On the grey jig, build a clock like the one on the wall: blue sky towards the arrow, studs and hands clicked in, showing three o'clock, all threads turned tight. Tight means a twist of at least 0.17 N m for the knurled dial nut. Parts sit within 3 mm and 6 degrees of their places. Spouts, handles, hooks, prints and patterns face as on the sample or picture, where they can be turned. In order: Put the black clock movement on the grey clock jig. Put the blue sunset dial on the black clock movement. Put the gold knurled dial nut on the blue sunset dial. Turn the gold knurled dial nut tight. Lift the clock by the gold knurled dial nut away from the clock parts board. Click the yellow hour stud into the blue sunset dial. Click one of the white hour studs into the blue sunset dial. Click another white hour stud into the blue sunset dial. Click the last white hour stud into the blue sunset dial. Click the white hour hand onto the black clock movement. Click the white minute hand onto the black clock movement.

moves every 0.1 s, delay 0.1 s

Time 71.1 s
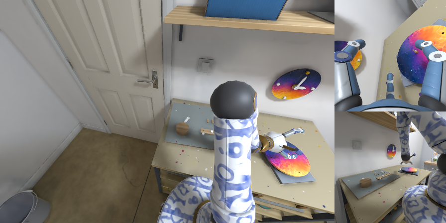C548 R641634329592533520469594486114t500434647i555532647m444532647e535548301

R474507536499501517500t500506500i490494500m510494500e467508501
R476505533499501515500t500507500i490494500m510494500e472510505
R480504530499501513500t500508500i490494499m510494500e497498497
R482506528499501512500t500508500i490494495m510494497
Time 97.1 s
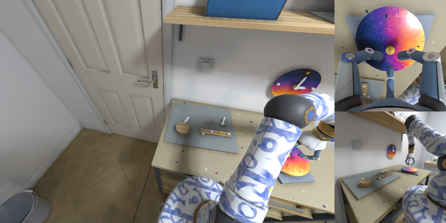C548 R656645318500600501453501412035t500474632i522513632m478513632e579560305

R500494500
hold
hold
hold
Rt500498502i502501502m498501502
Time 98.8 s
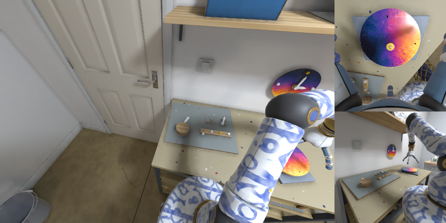C548 R655640318500600501457501410142t500392627i595555629m406555629e578558303

R499510500499491500500
R499518500500494500500
R499517500
R500512500500499500500
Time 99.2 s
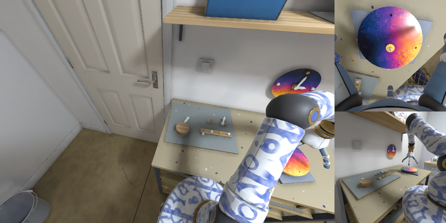C548 R655645318500600500467500406142t500392627i595555629m406555629e579560304

R500506500
hold
hold
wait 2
R500510500
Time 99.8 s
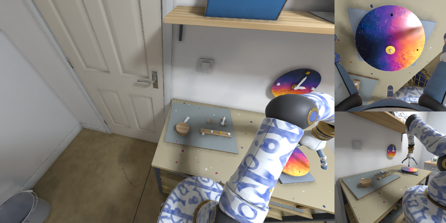C548 R655647318500600500467500406142t500392627i595555629m406555629e579560304

R500520500
R500526499500500501500
R500527499
R500522499
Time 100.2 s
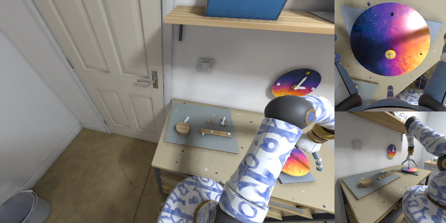C548 R655656318499600500467500406142t500392627i595555629m406555629e582564306

R499514500
R499509500
R500507500
hold
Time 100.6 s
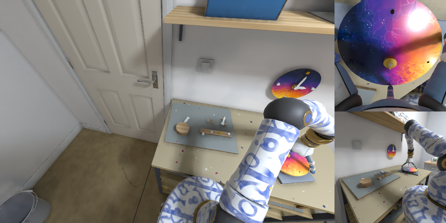C548 R655662318499600500467500406142t500392627i595555629m406555629e583566307

R500501500
Rt500502501i499499501m501499501
Rt500504503i495497504m505497504
Rt500505504i494496506m506496506
Ri495497505m505497505
Ri496498504
hold
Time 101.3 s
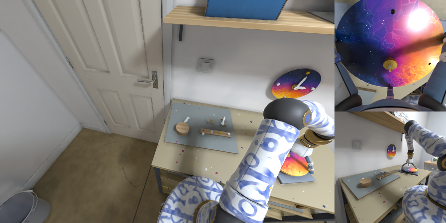C548 R655663318499600500467500406142t500393628i594555630m407554631e583566307

hold
R500501500500502500500
R500501500500504500500
R500501500500505500500
R500501500500505500500
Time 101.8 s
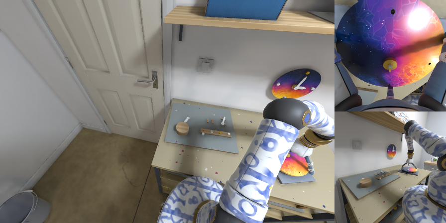C548 R655663318499600500463500407142t500393628i594555630m407555631e583566307

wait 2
Rt500502502i496498503m503498503
Rt500501501i499499501m501499501
R500500500t500500499i501500500m500501500
R500494500t500499499i500500501m501500500
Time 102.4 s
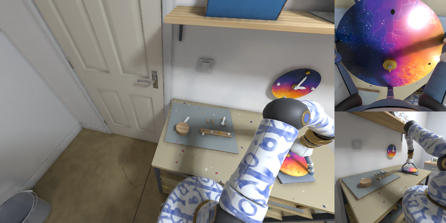C548 R655663318499600500460500408142t500392628i595555629m406555630e583567308

R500487500i499500501m501500501
R500475500t500498499
R500466501i500500499m498500499
R500463501
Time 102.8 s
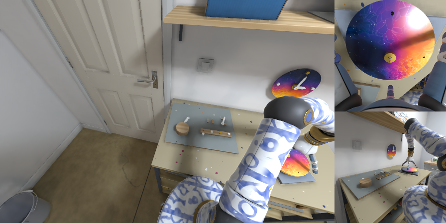C548 R655653318499600501460500408142t500391627i594555630m406555630e580562305

R500465500i501500498m498500498
R500473500
R500483500i502501499
R500492500500501500500
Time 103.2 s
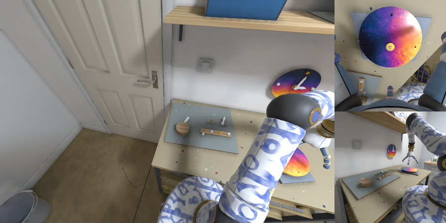C548 R655641318499600500460500408142t500391627i594554630m405555629e578558303

hold
R500500500
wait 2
Rt500501500
Rt500504504i496498503m503498503
Rt500512511i489493510m511494510
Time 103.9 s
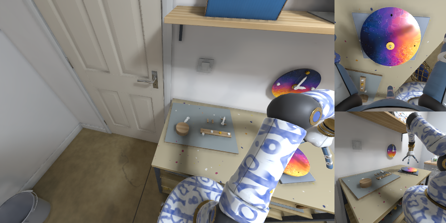C548 R655640318499600500459500409142t500392628i595555630m405555629e578558303

Rt500520516i481489514m519489515
Rt500522515i480488514m520488515
Rm515492509
Ri492496504
